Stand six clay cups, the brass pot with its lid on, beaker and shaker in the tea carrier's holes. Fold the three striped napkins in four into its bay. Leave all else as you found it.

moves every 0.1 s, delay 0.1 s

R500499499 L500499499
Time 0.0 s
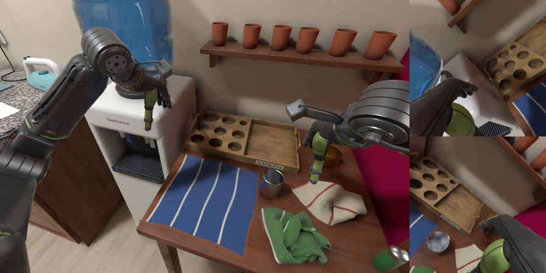C540 R562584331500600499529501596096t515488623i521606624m504606625r487607622l472604602e617558267 L468575367500600501471501404096t515512623i521394624m504394625r487393622l472396602e406573317 E517540

E490503
E466509
E433518
E401527
E381533
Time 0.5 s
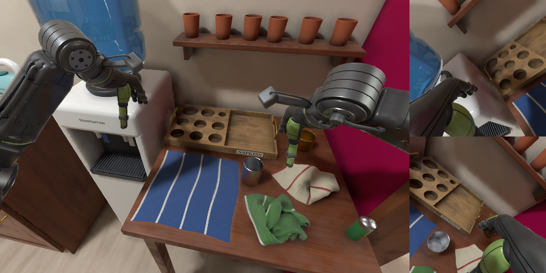C543 R538582343500600499507501600096t515488623i521606624m504606625r487607622l472604602e606557294 L438574357500600501493501400096t515512623i521394624m504394625r487393622l472396602e390572294 E504543

E376534
R501499499 E389530
E417523
hold
hold
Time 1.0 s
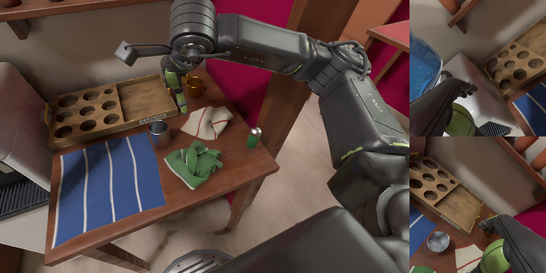C552 R476580348500600499455501589096t515488623i521606624m504606625r487607622l472604602e560554341 L383571310500600501545501411096t515512623i521394624m504394625r487393622l472396602e374570231 E473552

hold
hold
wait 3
E503499
E517498
E540495
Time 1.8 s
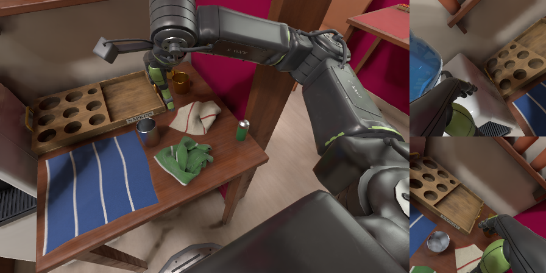C552 R475580348500600499454501589096t515488623i521606624m504606625r487607622l472604602e559554341 L382571309500600501545501411096t515512623i521394624m504394625r487393622l472396602e374570230 E473552

E568492
E596488
E621485
E642482
E658480
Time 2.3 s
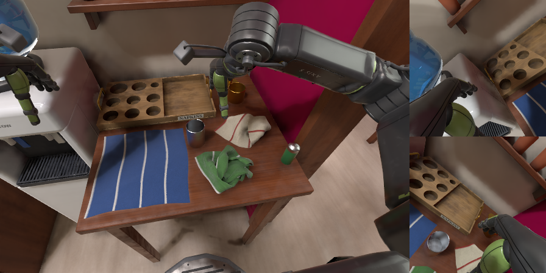C549 R526581347500600499496501600096t515488623i521606624m504606625r487607622l472604602e599555306 L425572351500600501504501400096t515512623i521394624m504394625r487393622l472396602e383570282 E498549

E668479
E672479
E670480
E661481
E646482
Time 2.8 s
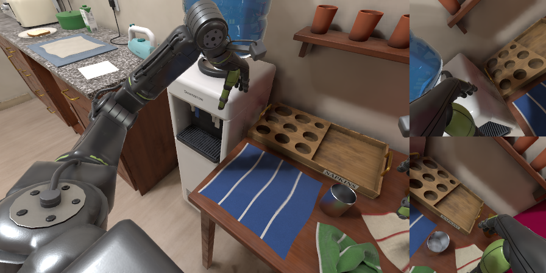C543 R605583283499600500576501565096t515488623i521606624m504606625r487607622l472604602e618557200 L545574364501600500424501435096t515512623i521394624m504394625r487393622l472396602e466572354 E549543

E625484
E600487
E572491
E542495
hold
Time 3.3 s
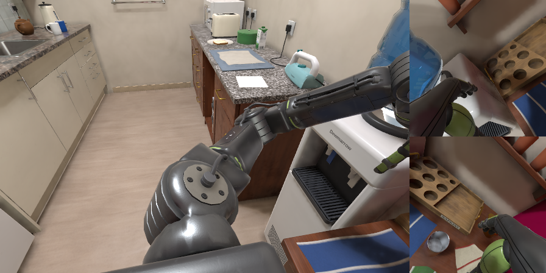C538 R616584215499600500599501512096t515488623i521606624m504606625r487607622l472604602e580558139 L611575316501600500401501488096t515512623i521394624m504394625r487393622l472396602e540574351 E583538

hold
hold
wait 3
E499500
E489501
E468504
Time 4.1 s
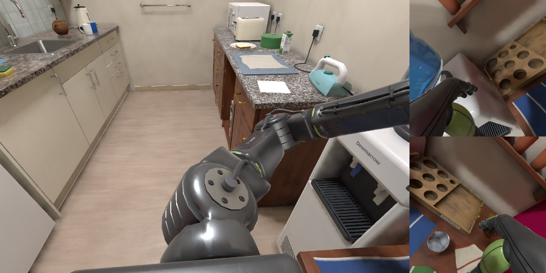C538 R615584210499600500600501508096t515488623i521606624m504606625r487607622l472604602e576558135 L615575311501600500400501492096t515512623i521394624m504394625r487393622l472396602e545574350 E586538

E441507
E413511
E387514
E364517
E346518
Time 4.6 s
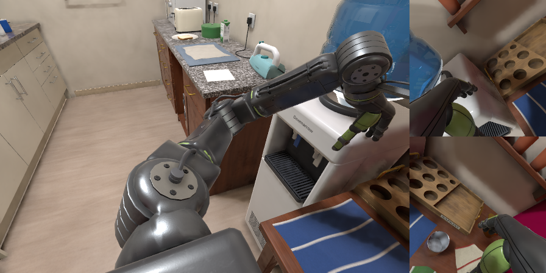C541 R614583257499600500589501546096t515488623i521606624m504606625r487607622l472604602e607557173 L575574350501600500411501454096t515512623i521394624m504394625r487393622l472396602e496573358 E563541

E334520
E328521
E328521
E334520
E346518
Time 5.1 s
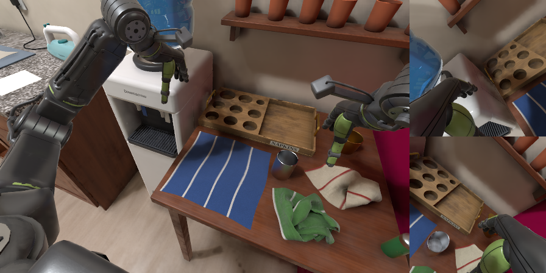C547 R552581338500600499520501598096t515488623i521606624m504606625r487607622l472604602e613555280 L455572365500600501480501402096t515512623i521394624m504394625r487393622l472396602e399571308 E512547

E364516
E387514
E414511
E444507
hold
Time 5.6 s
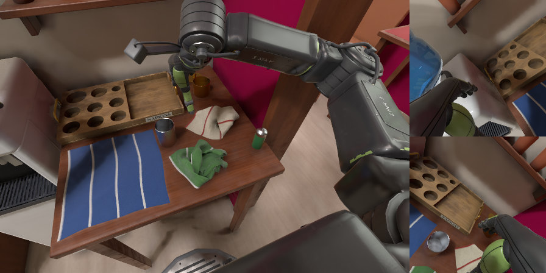C552 R477580349500600499456501590096t515488623i521606624m504606625r487607622l472604602e561554340 L383571311500600501544501410096t515512623i521394624m504394625r487393622l472396602e374570232 E474552

hold
hold
hold
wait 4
Ri501500500r500492501l500499501
Ri502500500m501500500r500462496l502480507
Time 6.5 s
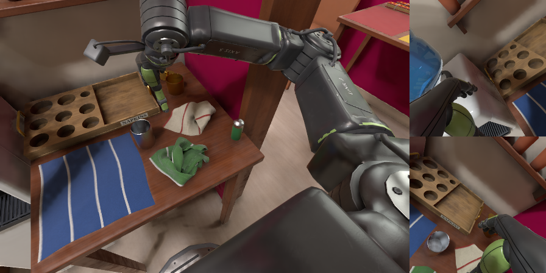C552 R470580347500600499450501587096t515488623i521606624m504606625r487606622l472604602e553554344 L378571303500600501550501413096t515512623i521394624m504394625r487393622l472396602e374570223 E470552

Rm502500500r502438471l505448498
Rm502500500r502448450l507438471
Ri501500500r503475452l505460452
Rl502487463
Rl500501483
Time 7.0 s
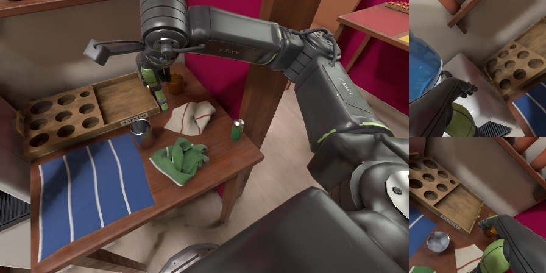C552 R470580347500600499450501587096t515488623i523605624m506606625r490540571l479537569e553554344 L379571303500600501550501413096t515512623i521394624m504394625r487393622l472396602e374570223 E470552

Rl500501496
R501497499r500500499l500501498 L501496499
R501490499e500491500 L501490499e500491501
R501481500e500483500 L501481500e500483501
R501476500e500478500 L501475500e500478502
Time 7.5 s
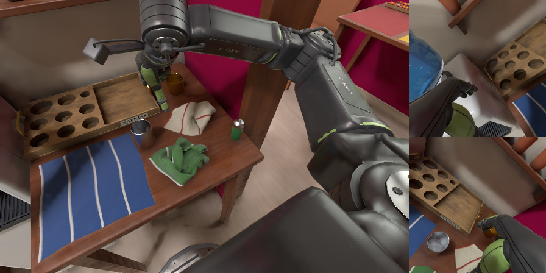C552 R470579347500600499450501587096t515488623i524605624m506606625r490540567l478539560e553552344 L379570303500600500550501413096t515512623i521394624m504394625r487393622l472396602e374568224 E470552

R501477499e499479500 L502476499e500479502
R501479499e500481500 L502479499e500481501
R501485499e501485500 L501486499e501484498
hold
hold
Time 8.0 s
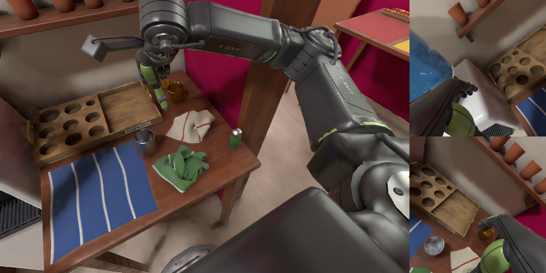C552 R470580347500600499450501587096t515488623i524605624m506606625r490540566l478539560e553554344 L379571303500600501550501413096t515512623i521394624m504394625r487393622l472396602e374569223 E470552

hold
hold
hold
R504500500500501501500t500501500m500499500
R508501500500502501500i500498501
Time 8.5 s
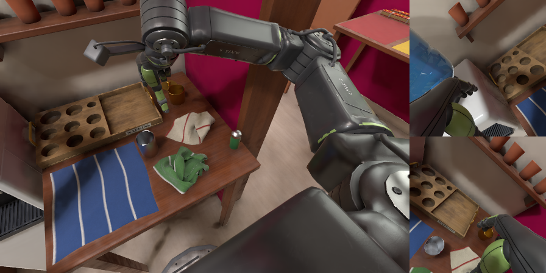C552 R470580347500600499450501587096t515488623i524605624m506606625r490540566l478539560e554554344 L379571303500600501550501413096t515512623i521394624m504394625r487393622l472396602e374570223 E470552

R515503500500504502500t500507502i500495502m500497501r500500499l501500499
R520504500499505502500t500504501i500496501m500496500
R525505500499506503500t500509502i500496501m500497500
R528506500499507503500t500502500i500498500m500497500
R530507500499508503500t500506501i500498500m500497500
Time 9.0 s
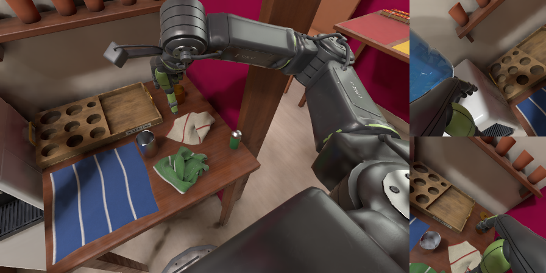C552 R479583347496600499458499591090t515496625i524600626m506602626r490540566l479539559e565557342 L379571303500600501550501413096t515512623i521394624m504394625r487393622l472396602e374570223 E470552

R530507500499508503500t500517502i500492502m500491501r500501498l500500498
R529507500499508504500t500501500i500497500m500496500r500500501l500500501
R529507500499508504500t500503500i500498500m500498500r499500500l499500500
R529507500499508503500t501515499i499493500m500492499r500500498l500500498
R529507500499507503500t500498499i500500499m500496500r500500501l500500501
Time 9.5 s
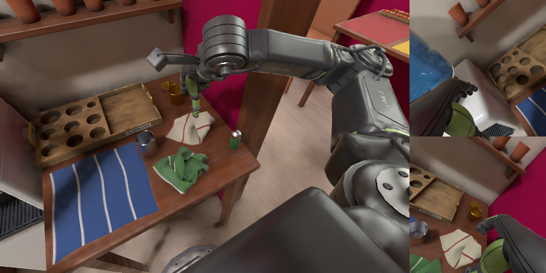C552 R496587347488599498474499596071t515507626i523593627m506594626r490540565l478539558e582559335 L378571303500600501550501413096t515512623i521394624m504394625r487393622l472396602e374570223 E470552

R529507500499507503500t500495499i500501499m500497500l501500501
R529507500499508503500t500493499i501501499m500498500r500500502
R529507500499508503500t500499499i500498499
R529508500499507504500t500501499i500497499m500496499
R527511499499506503500t500503500i500496500m500497500
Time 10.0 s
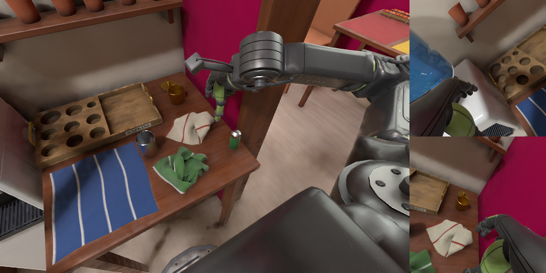C552 R509591348483598498486499599070t515505625i524591625m506589626r490540566l479539559e599557323 L378571303500600501550501413096t515512623i521394624m504394625r487393622l472396602e374570223 E470552

R525514498500506502500t500507500i500496500m500496499r500500499
R523520496500504501500t501522499i499488501m500489499r500500498l500500498
R520525497499502501500t500504500i500497500m500497500r500501500l500499500
R516524498t500512499i500491500m500493500r500501498l500500498
R510514500t499491500i501502500m500504501r500500501l500500501
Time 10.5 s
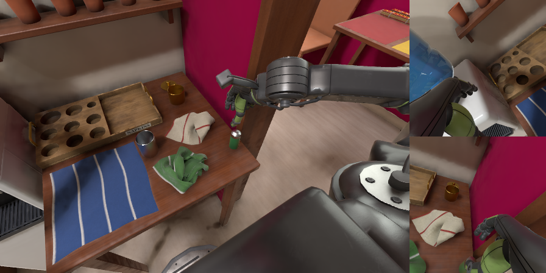C552 R521602347480598499493500600049t516517624i523582626m506581625r490540565l479539559e610553311 L378571303500600501550501413096t515512623i521394624m504394625r487393622l472396602e374570224 E470552

hold
L500499500
hold
R500499499
Rt500501500i500499500m500499500
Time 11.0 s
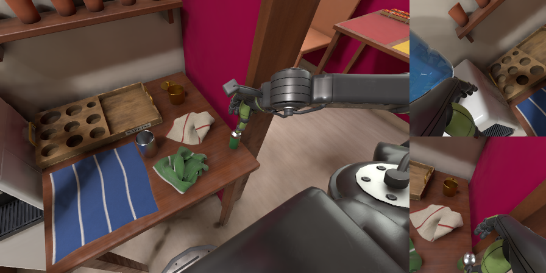C552 R523604347479598498493501600058t515510624i524583626m506584625r490540566l479539559e611553310 L378571303500600501550501413096t515512623i521394624m504394625r487393622l472396602e374570224 E470552

R501501499500499500500t500501500
R502504498500497500500t500502500i500500499
R503508498501494500500t501507500i500498500m500497500r500500499
R504512497501492500500t500502500i500498500r499500500
R504515496500491500500t501509499i499495500m500495499r500500499l500500499
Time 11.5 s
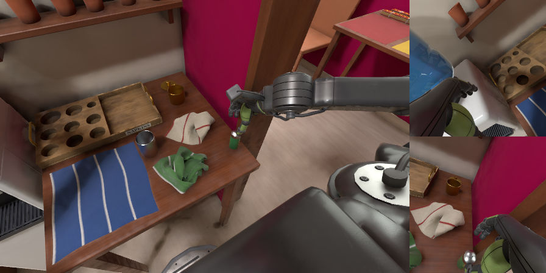C552 R524608346479598497485500599051t515515624i524581626m506581626r490540566l479539559e613552307 L378571303500600501550501413096t515512623i521394624m504394625r487393622l472396602e374570224 E470552

R504517497500492500500t500499500i500498500m500498500r500500501l501500500
R503517498500494500500i500499500
R501516498500496500500t499497500l500500501
R500514499i500499500
R500512499t500501500m500499500
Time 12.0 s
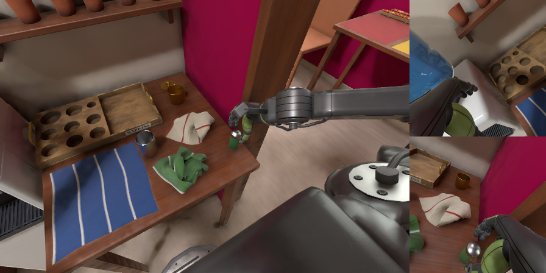C552 R525617345480598495476500597049t515515624i524579625m506579626r490540566l479539560e613551306 L378571303500600501550501413096t515512623i521394624m504394625r487393622l472396602e374570224 E470552

R500508499
R500505499
hold
Rt500499500
hold
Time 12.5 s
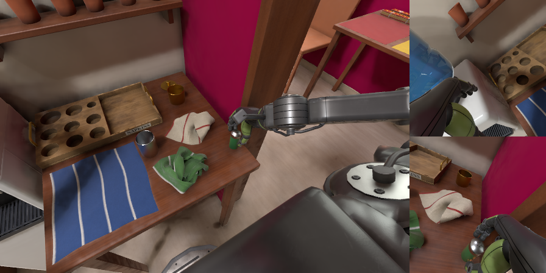C552 R525620345480598495476500597048t515515624i524578625m506578625r490540566l478539560e613552306 L378571303500600501550501413096t515512623i521394624m504394625r487393622l472396602e374570224 E470552

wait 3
R501498499
hold
R500498499
hold
hold
Rt500505500i500495500m500495500
hold
Ri500495500m500495500
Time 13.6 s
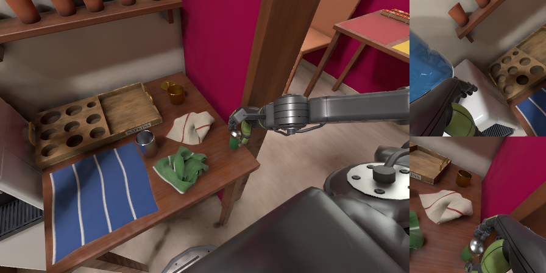C552 R525620345480598495476500597043t515517624i524576626m506575626r490540566l478539560e613552306 L378571303500600501550501413096t515512623i521394624m504394625r487393622l472396602e374570224 E470552

Rt500504500i500495500m500495500
Rt500504500i500495500m500495500
Rt500504500i500495500m500495500
Rt500504500i500494500m500495500
Rt500504500i500494500m500495500
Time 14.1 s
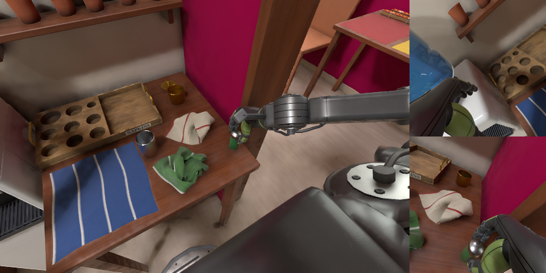C552 R525620345480598495476500597030t515523624i524568626m506568626r490540566l478539560e613552306 L378571303500600501550501413096t515512623i521394624m504394625r487393622l472396602e374570224 E470552

Rt500499500i500499500m500494500
Rt500506499i500497499m500497499r500500499l500500499
Rt501513497i499495498m500496497r500500497l501500497
Rt501520495i499492498m500494497
Ri499492498m500493497r500500497l501501497
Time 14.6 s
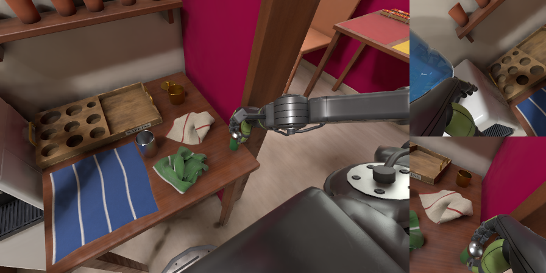C552 R525620345480598495476500597026t515525624i524565625m506565625r490540564l479539558e613552306 L378571303500600501550501413096t515512623i521394624m504394625r487393622l472396602e374570224 E470552

Ri499491498m500492497r500500497l501500497
Rr500500497l501500498
Rt502517496r500500497l500500498
hold
Ri498491497r500501497l500500498
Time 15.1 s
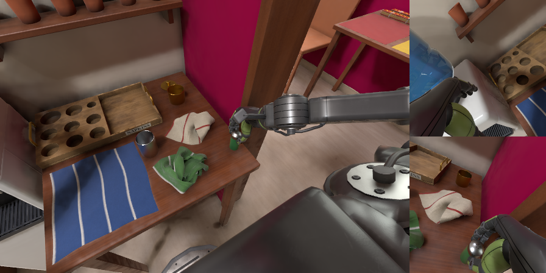C552 R525620345480598495476500597025t515526624i524565626m506565625r490540560l479540554e613552306 L378571303500600501550501413096t515512623i521394624m504394625r487393622l472396602e374570224 E470552

R500496500 L501499498
R499493500r500501498l500501498
R499488500 L501499497
R498483501r499501499 L502499495
R495479502500501500500 L503499494
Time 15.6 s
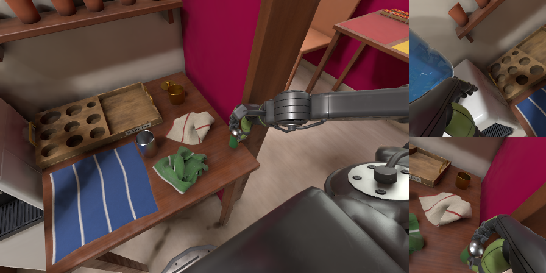C552 R524615346480598495476500597025t515525624i524565625m506565625r490541557l478541552e613551306 L379571302499600501550501413096t515512623i521394624m504394625r487393622l472396602e374570223 E470552

R491477504501502500500r500501499l500501499 L503499493
R484476508501504500500 L504500492
R477476512500506500500 L504500492e497495488
R468476516500507499500r499501499 L504500492e497493488
R462476521499508497500 L502501492e497493486
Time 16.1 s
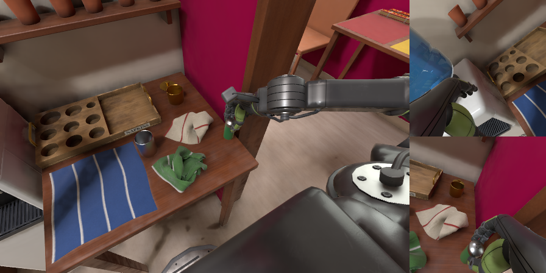C552 R515604350476597501489496599025t515525624i524565625m506565625r490542556l478542551e606557317 L381570299499600501550502413096t515512623i521394624m504394625r487393622l472396602e371568220 E470552

R465484518496510497500e455517543 L503503493
R468487520496510497500e455511538 L504501491
R475490519498512498500 L506499489
R480492520500513499500 L507497488
R483494522501515500500 L507497489
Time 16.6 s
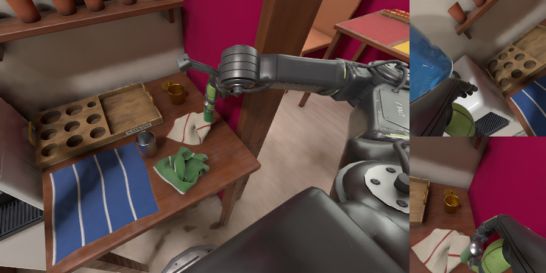C552 R501598360480598503512500599025t515525624i524565625m506565625r490543556l478542551e585563333 L385571292499600501550501413096t515512623i521394624m504394625r487393622l472396602e372567213 E470552

R483496524500515500500 L506499490
R482498526500515500500 L505499491
R483498526500515500500 L505499492
R486497523501514500500e471496510 L505499492
R488497519501512500500e478491508 L505499492
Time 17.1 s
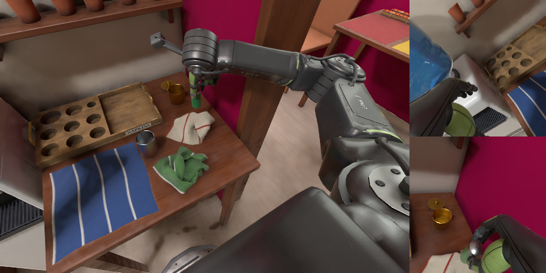C552 R492597374481598508539500592025t515525624i524565625m506565625r490543556l478542551e567564340 L387571288500600501550501413096t515512623i521394624m504394625r487393622l472396602e372566210 E470552

R492497513501509501500e482488506 L504499494
R495498508500506501500e490493503 L503499496
R498498504e494495502
R500499501e497497501
R501500500501500500500e500501500
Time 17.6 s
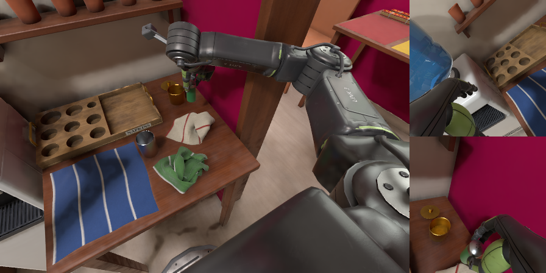C552 R489596378482598510547500588025t515525624i524565625m506565625r490543556l478542551e562560343 L388571287500600501550501413096t515512623i521394624m504394625r487393622l472396602e372566209 E470552

R501499500
hold
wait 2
L501498499
R502499500 L502497499
hold
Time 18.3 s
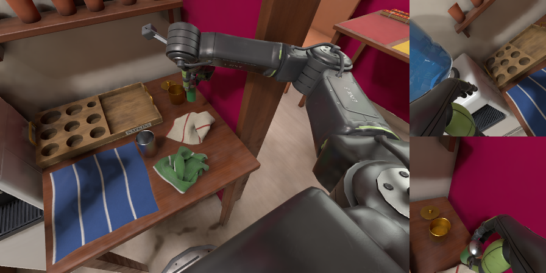C552 R489596378482598511547499588025t515525624i524565625m506565625r490543556l478542551e562561342 L388571287500600501550501413096t515512623i521394624m504394625r487393622l472396602e372566209 E470552

hold
hold
hold
B500500501
hold
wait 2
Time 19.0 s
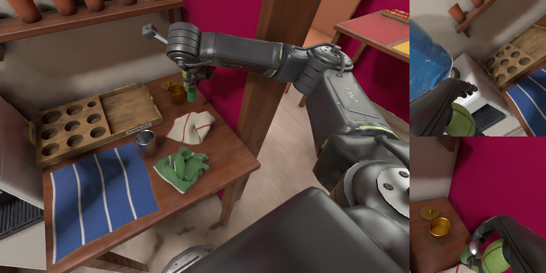C552 R490596379482598511547499588025t515525624i524565625m506565625r490543556l478542551e562561343 L388570287500600501550501413096t515512623i521394624m504394625r487393622l472396602e372566209 E470552

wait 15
E500496
E503479
E506456
E508443
E507451
hold
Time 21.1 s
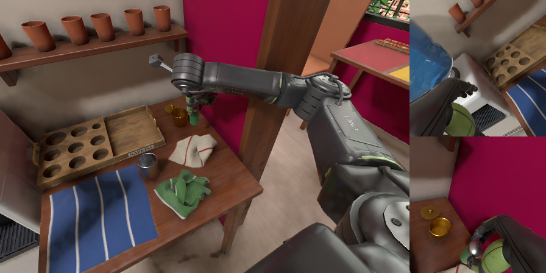C542 R493599377482598511549499587025t515525624i524565625m506565625r490543556l478542551e565564339 L389573287500600501548501412096t515512623i521394624m504394625r487393622l472396602e372569210 E471542

hold
hold
hold
hold
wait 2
B499505500
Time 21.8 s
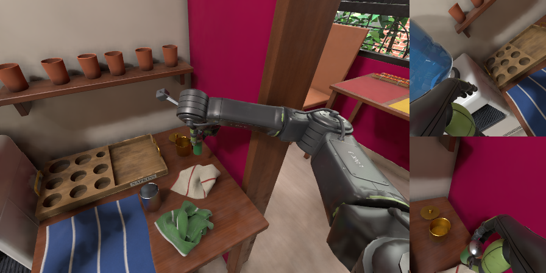C538 R495601376482598511550499586025t515525624i524565625m506565625r490543556l478542551e566565338 L390575288500600501547501412096t515512623i521394624m504394625r487393622l472396602e371570211 E472538

B496516500
B493531500
B490543500
B489548500
B489546500
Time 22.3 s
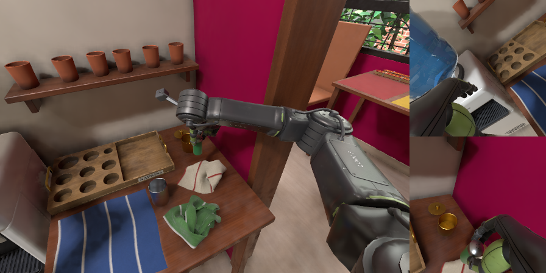C538 R494601375482598511550500586025t515525624i524565625m506565625r490543556l478542551e562565335 L389574287499600500547501412096t515512623i521394624m504394625r487393622l472396602e368570207 E472538

B492536500
B495522500
hold
hold
hold
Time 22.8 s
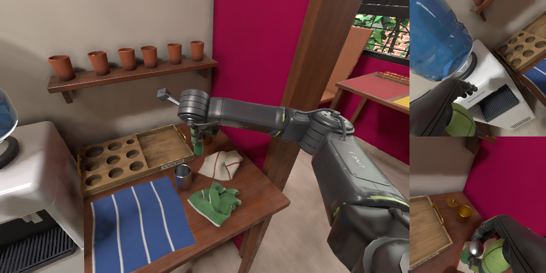C538 R496601377482598511550499586025t515525624i524565625m506565625r490543556l478542551e568565338 L391575289500600501547501412096t515512623i521394624m504394625r487393622l472396602e373570213 E472538

hold
hold
hold
hold
hold
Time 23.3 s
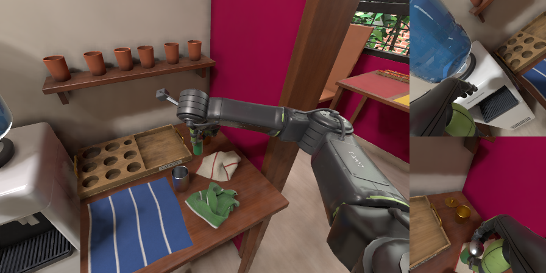C538 R495601376482598511550499586025t515525624i524565625m506565625r490543556l478542551e566565338 L390575288500600501547501412096t515512623i521394624m504394625r487393622l472396602e372570211 E472538

hold
B500500502
B501500511
B502499525
B503499540
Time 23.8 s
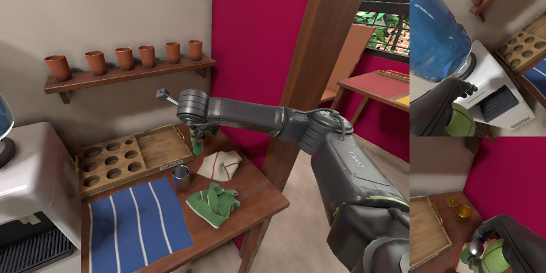C538 R495601376482598511550499586025t515525624i524565625m506565625r490543556l478542551e564565338 L390574288499600501547501412096t515512623i521394624m504394625r487393622l472396602e371570209 E472538

B504499553
B505499563
B506499569
B506499572
B506499573
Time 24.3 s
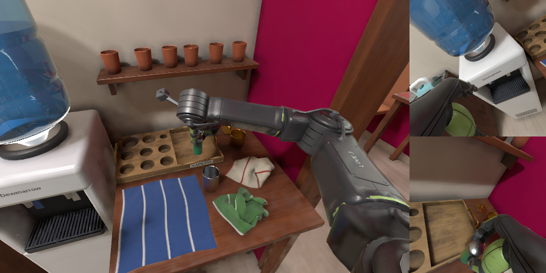C538 R495601376482598511550500586025t515525624i524565625m506565625r490543556l478542551e563565339 L390575288500600501547501412096t515512623i521394624m504394625r487393622l472396602e372570207 E472538

B506499570
B505499564
B504499555
B504499543
B503499529
